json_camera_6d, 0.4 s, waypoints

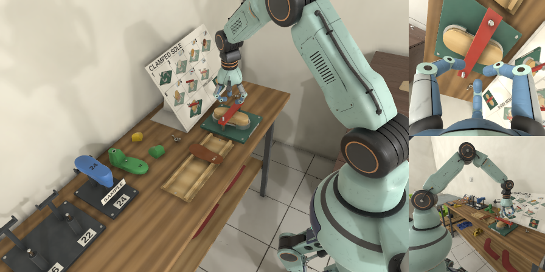R 100 -142 1155, 7 72 70, -82 -36 45, 33, tips 0 -31 138, 14 13 132, -19 13 131. Base. Camera 801, -7 -73 -68
{"arm": {"position": [0.100, -0.142, 1.155], "rotation": [-0.572, 0.599, -0.560, -0.818, -0.359, 0.450], "gripper": 0.033, "thumb": [0.000, -0.031, 0.138], "index": [0.014, 0.013, 0.132], "middle": [-0.019, 0.013, 0.131]}, "base": [0.000, 0.000, 0.000]}

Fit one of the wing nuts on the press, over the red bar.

{"arm": {"position": [0.131, -0.232, 1.244], "rotation": [-0.884, 0.362, -0.295, -0.461, -0.583, 0.669], "gripper": 0.046, "thumb": [0.000, -0.030, 0.132], "index": [0.027, 0.016, 0.133], "middle": [-0.027, 0.016, 0.132]}, "base": [0.000, 0.000, 0.000]}
